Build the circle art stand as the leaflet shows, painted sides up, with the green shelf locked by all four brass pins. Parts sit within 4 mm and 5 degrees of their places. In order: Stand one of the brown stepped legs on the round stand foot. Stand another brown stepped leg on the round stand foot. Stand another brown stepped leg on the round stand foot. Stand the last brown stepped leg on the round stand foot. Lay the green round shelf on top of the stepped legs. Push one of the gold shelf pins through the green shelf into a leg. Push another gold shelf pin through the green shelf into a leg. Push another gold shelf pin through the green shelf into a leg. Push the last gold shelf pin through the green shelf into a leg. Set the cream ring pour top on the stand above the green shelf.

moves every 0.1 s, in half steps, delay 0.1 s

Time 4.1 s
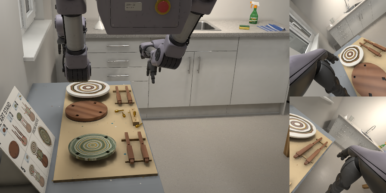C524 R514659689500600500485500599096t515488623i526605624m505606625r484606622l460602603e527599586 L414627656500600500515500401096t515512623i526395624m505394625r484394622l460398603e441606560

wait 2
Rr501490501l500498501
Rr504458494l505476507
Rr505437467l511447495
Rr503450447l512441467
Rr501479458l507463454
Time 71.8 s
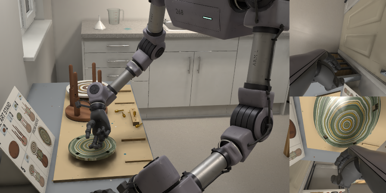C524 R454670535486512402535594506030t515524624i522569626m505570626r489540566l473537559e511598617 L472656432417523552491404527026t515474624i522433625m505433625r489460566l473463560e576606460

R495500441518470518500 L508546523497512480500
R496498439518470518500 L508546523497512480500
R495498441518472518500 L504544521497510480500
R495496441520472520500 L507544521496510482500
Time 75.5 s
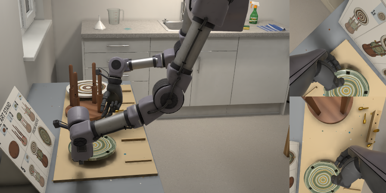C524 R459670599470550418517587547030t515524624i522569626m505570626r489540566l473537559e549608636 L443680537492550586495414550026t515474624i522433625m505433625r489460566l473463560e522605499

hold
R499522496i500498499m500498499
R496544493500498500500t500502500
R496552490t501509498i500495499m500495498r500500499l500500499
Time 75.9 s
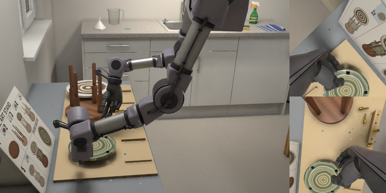C524 R459671599471550418517587547030t515524624i522569625m505569626r489540566l473537559e549608636 L443680537492550586495414550026t515474624i522433625m505433625r489460566l473463560e522605499

R497542492500498500500t500502500i500500501m500499500r500500501l500500501
R499524496t501507499i500498500m500497500r500500499l500501500
R500510500501500499500t500497501i500502500m500501501r500500501l500500501
R500502500i500501500
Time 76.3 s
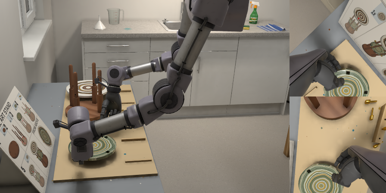C524 R459680598472550418516587547022t515529624i522567625m505566625r489540566l473538559e545608633 L443680537492550586495414550026t515474624i522433625m505433625r489460566l473463560e522605499

hold
hold
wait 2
R500500497
hold
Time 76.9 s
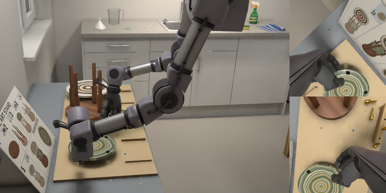C524 R459680598472550418516587547025t515527624i522568625m505567625r489540566l473537560e545608633 L443680537492550586495414550026t515474624i522433625m505433625r489460566l473463560e522605499

hold
hold
R500522500 L503522494
R500544500 L504544490500498500500
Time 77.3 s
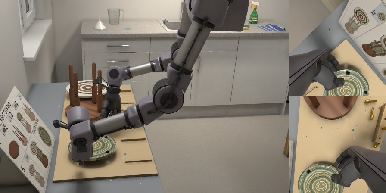C524 R459680597472550418516587547025t515527624i522568625m505567625r489540566l473537560e545608632 L443680537492550586496414550026t515474624i522433625m505433625r489460566l473463560e521604499

R499554496 L506556492
R496552490 L504554501500498500500
R493536473 L507536521500498500500
R490520459 L510520538
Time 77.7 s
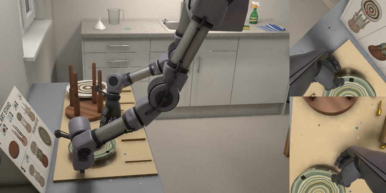C524 R458690596472550418516587547025t515527624i522568625m505567625r489540566l473537560e541609630 L444690536492550586495413550026t515474624i522433625m505433625r489460566l473463560e517603499

R490506459500500500500 L511506542
R492502469 L508502534
R494500483 L504500518
R499500493
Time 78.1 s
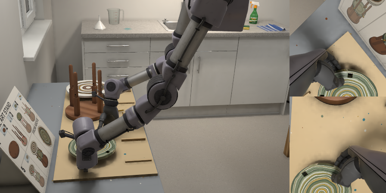C524 R456692589472550418516587547025t515527624i522568625m505567625r489540566l473537560e538609625 L446692544491550586495413550026t515474624i522433625m505433625r489460566l473463560e517603503

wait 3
L500500500
hold
L500500497
hold
hold
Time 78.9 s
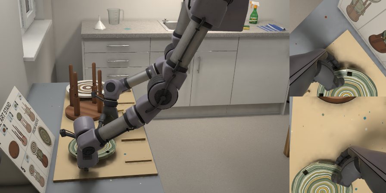C524 R456692588472550418516587547025t515527624i522568625m505567625r489540566l473537560e537609624 L446692544491550586495413550026t515474624i522433625m505433625r489460566l473463560e517603503

hold
Rt500502500i500499500m500498500 Lt500498500i500502500m500502500
Rt500505500i500495500m500495500 Lt500494500i500505500m500505500
Lm500505500
Rt500504500i500495500m500495500 Lt500495500i500505500m500505500
